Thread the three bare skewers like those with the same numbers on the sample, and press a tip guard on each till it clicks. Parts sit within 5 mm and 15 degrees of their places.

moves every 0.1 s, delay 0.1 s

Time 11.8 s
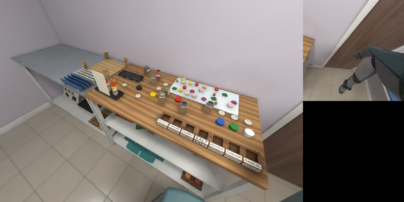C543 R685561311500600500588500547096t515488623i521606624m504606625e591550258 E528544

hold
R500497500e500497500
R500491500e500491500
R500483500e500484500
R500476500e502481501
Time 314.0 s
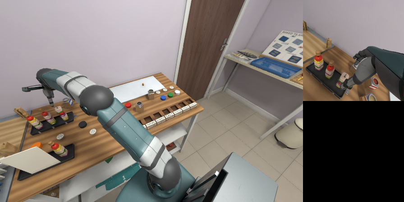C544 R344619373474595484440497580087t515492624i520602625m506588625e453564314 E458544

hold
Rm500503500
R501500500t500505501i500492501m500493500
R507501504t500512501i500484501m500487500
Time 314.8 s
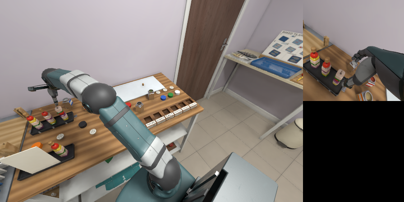C544 R353621379474596486442496582069t515504624i524587625m506590625e459560315 E458544

R545510532502505497500t500513500i500488500m500488500
R545510532502505497500t500511500i500488500m500488500
R546511532502505497500t500510500i500495500m500488500
R546511533501505497500t500507500i500495500m500495500
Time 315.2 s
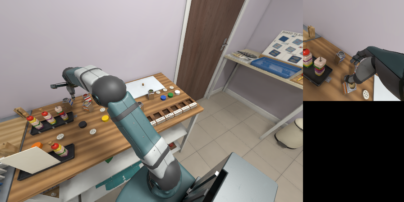C544 R369625391477597490447496585043t515517624i524574625m506577625e465557317 E458544

R546511533501505497500t500502500m500496500
R545510533501505497500t500499500i500499500m500499500
R546510533501505497500t500503499i500498499m500497499
R546511533501505497500t500502500i500499500m500499500
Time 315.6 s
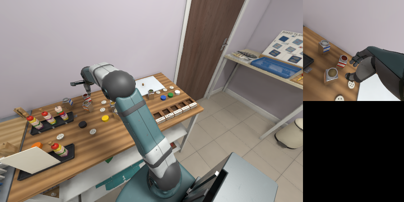C544 R388630404480598494454496589032t515522624i524569625m506570625e472555321 E458544

R546511533501506497500t500503500i500498500m500499500
R546511533501505497500t500506499i500497500m500498500
R547511533501505497500t500500501i500501500m500500501
R547511533501505497500t500499500m500501500
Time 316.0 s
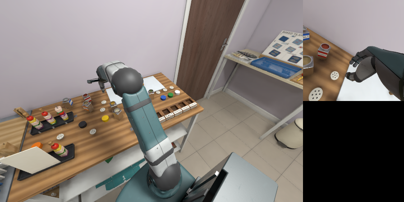C544 R407634418484599497461497592027t515526624i524567625m506568625e477555326 E458544

R546511532501505497500
R546511532501505497500
R546511533501505497500
R546510533500505497500
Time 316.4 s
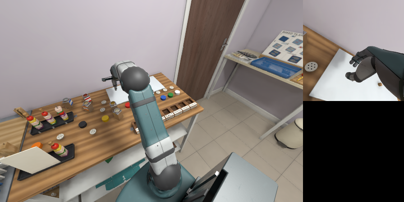C544 R426639432488599499468497595029t515525624i524569625m506569625e482558332 E458544

R546511532500505497500
R546511532500505497500
R547510532501505497500
R547511533501505497500
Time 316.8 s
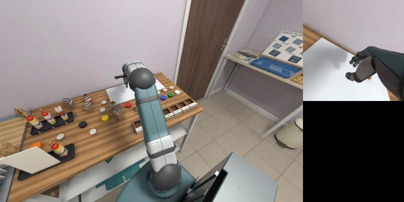C544 R445644446493600500476498597029t515525624i524569625m506569625e487563340 E458544

R546511532500504497500
R544511531500504497500
R542510529500503497500
R534507523500503498500
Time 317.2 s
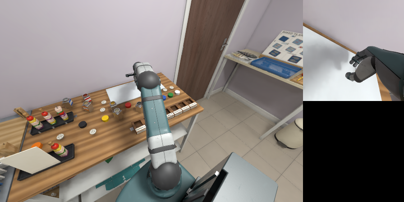C544 R464648459497600500482499598030t515525624i524569625m506569625e493572348 E458544

R524505517
R514503509501501499500
R507502504
hold
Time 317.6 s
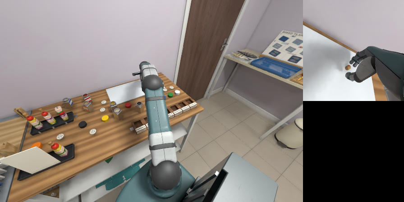C544 R475651467500600500485500599030t515525624i524569625m506569625e497579354 E458544

R501499501500500500500
hold
hold
R499504503
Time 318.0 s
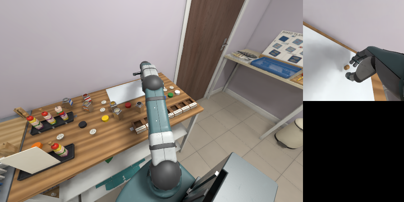C544 R476651467500600500485500599030t515525624i524569625m506569625e497579354 E458544

R498508508
R498513512
R498516512t500504500i500495500m500496500
R499516508500500500500
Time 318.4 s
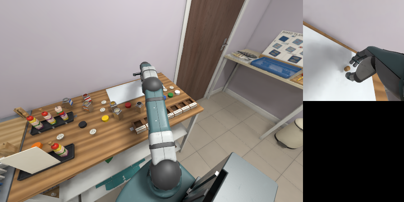C544 R475655471500600500485500599029t515525624i524569625m506569625e496587358 E458544

R499515503t500504500m500496500
R500509501t500503500i500495500m500496500
R500505500t500503500i500495500m500496500
Rt500503500i500495500m500496500
